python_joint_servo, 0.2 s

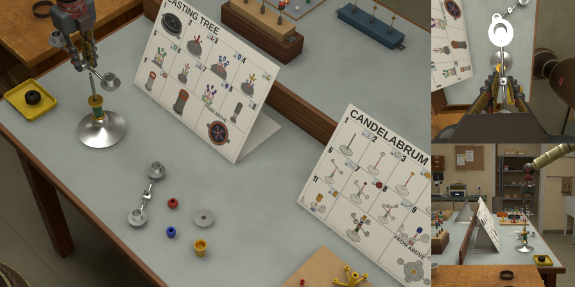R joints 9 9 27 85 0 59 72, 604 -84 280, 0 0 -100, -99 -16 0, 21. Torso joints 245. Camera 201 -1184 1382, 37 50 -78, 81 -58 1
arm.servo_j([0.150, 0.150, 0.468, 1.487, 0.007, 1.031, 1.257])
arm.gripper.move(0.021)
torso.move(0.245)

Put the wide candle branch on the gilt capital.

arm.servo_j([0.149, 0.155, 0.468, 1.484, 0.007, 1.029, 1.258])
arm.gripper.move(0.012)
